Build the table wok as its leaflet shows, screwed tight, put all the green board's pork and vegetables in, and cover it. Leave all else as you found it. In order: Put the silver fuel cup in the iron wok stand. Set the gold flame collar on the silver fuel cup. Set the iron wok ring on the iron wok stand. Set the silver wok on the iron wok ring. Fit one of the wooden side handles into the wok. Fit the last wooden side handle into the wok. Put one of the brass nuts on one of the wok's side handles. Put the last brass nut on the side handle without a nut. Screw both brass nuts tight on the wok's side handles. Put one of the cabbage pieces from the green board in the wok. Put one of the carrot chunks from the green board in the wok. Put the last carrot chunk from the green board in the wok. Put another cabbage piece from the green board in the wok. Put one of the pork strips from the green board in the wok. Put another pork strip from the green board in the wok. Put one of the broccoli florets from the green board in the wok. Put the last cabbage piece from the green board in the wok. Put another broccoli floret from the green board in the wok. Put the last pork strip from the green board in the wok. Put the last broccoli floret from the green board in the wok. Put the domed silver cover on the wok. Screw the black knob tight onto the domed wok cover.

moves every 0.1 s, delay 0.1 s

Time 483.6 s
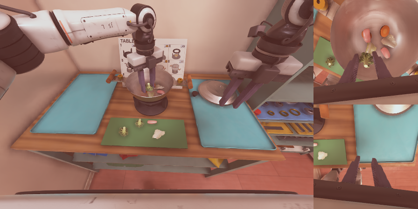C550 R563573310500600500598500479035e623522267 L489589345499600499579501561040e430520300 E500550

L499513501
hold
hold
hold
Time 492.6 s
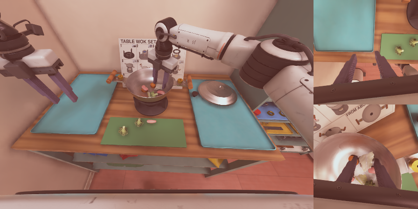C550 R503595363494599513579513440055e561530302 L414574315500600500599500514054e369523257 E500550

R500487499
R501475497
R502469496
R502471497
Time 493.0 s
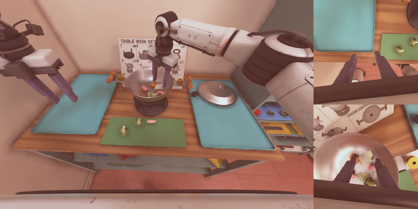C550 R503589363494599513579513440055e561527302 L414574315500600500599500514054e369523257 E500550

R500482499
R500494499
hold
R500500500
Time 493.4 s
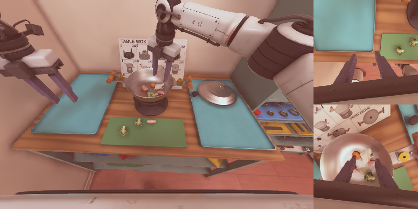C550 R503581362494599513579513440055e561523302 L414574315500600500599500514054e369523257 E500550

R500499500 L501501500500500500522
R501493498 L507505499
R506486494 L515511497500499500500
R519484483499497499500 L527519494500496500500
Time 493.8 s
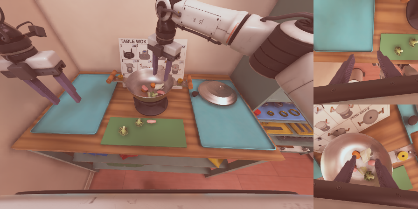C550 R504579361494599513579513441055e562523301 L416576315500600500599500514075e370523257 E500550

R532486472498493498500 L539527493500492500500
R541491465498491498500 L546532492499489500500
R544497462497491498500e553496485 L548534491499488500500
R545500461496491498500 L547534491500487499500e519501527
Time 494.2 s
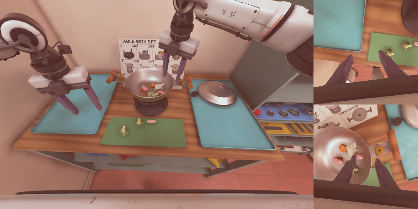C550 R518574349495599511585510449055e578520299 L433588312499600500596501527076e373524264 E500550

R545500461496490497500 L547534490501487499500
R545500461496490497500 L546532491501488499500
R545500461496490498500 L543530492500490499500
R545501461496491498500 L532523494500494499500
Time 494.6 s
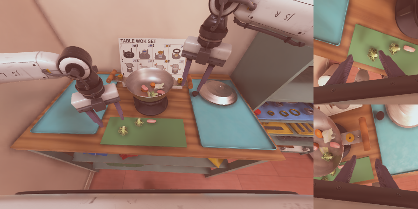C550 R537573332497600507592505461055e599520290 L453602308499600500590501544076e383525277 E500550

R545501461496491498500 L521514496
R543500462496491498500 L510506498
R540500465497491498500
R530500473497493498500
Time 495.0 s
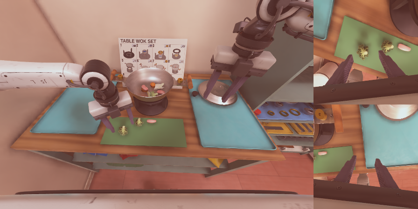C550 R556573316499600503596502474055e616523276 L461607306500600500588500547076e390528284 E500550

R519500483498496499500e513499482
R509500492498498499500e506497491
R503500497e502500498
hold
